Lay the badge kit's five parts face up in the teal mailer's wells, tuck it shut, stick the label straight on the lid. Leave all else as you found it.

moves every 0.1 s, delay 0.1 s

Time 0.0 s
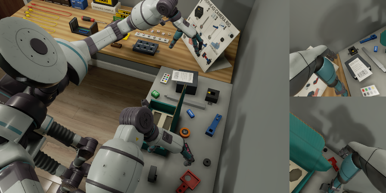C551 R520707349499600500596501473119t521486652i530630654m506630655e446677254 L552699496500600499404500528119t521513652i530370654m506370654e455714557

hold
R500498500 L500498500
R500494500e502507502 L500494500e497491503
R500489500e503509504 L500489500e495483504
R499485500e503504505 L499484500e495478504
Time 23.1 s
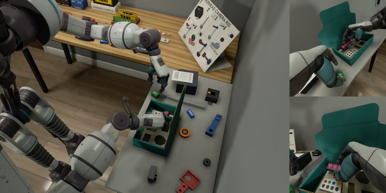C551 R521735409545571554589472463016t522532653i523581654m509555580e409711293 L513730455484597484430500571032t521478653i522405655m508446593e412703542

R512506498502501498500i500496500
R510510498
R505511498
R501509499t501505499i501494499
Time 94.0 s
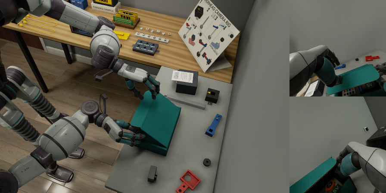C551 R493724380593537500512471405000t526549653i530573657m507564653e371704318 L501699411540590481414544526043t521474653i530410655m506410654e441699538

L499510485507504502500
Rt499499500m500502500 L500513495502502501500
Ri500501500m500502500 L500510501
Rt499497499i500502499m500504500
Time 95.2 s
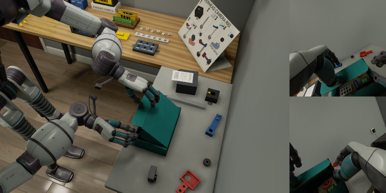C551 R483718379589545513530465411030t522533653i530583655m506583654e362694304 L500703407538591485415541532043t521474653i530410655m506410654e443698535

R492478494492484508500t500489500i500511499m500511500e487458466
R497476494493484508500t500489500i500511500m500511500e488458469
R502476494493484509500t500488500i500511500m500511500e492458472 L500501500
R506475494492485510500t500489500i500510500m500510500 Lt500501501
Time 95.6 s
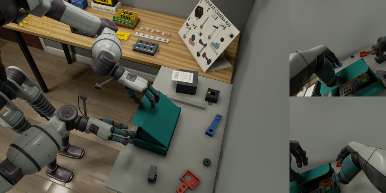C551 R480709377578557526554461425057t521519653i530597655m506597654e357677291 L500703407538591485415541532043t521474653i530410655m506410654e443698535

R510476495492485510500t500493500
R514479497492485511500
R517482498491486511500 Lt500501500
R520483499491486510500
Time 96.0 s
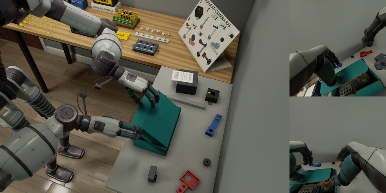C551 R485701376562572533574462444070t521513653i530603654m506603654e359662285 L500703407538591485415541532044t521474654i530410655m506410654e443698535

R522485500491486510500e518466494
R523487500491486510500e522466496
R524489502490486509500e524469499
R524492503490486509500
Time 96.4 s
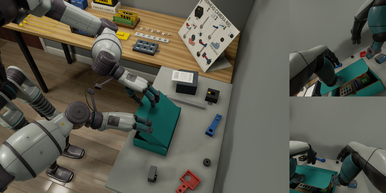C551 R494697377544584533588467466070t521513653i530603654m506603654e368649283 L500703407538591485414541532044t521474653i530410655m506410654e443698535

R525491503490486509500
R525495504489487509500
R526498505489487508500
R527500506490486507500
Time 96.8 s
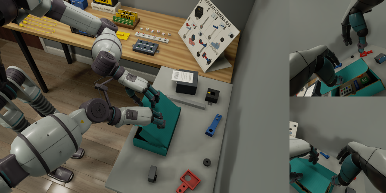C551 R504695378526593526596475490070t521513653i530603654m506603654e381637286 L500703407538591485415541532044t521474653i530410655m506410654e443698535

R527502506490485506500e533473514
R527504507490485506500
R527507507490485505500
R526511508491484504500
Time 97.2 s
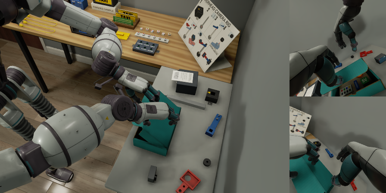C551 R515697381513598516598484515070t521513653i530603654m506603654e396627293 L500703407538591485415541532044t521474653i530410655m506410654e443698535

R525514509492483503500
R525516509494483503500 Lt500500499
R524518509495482503500
R522520509497482502500
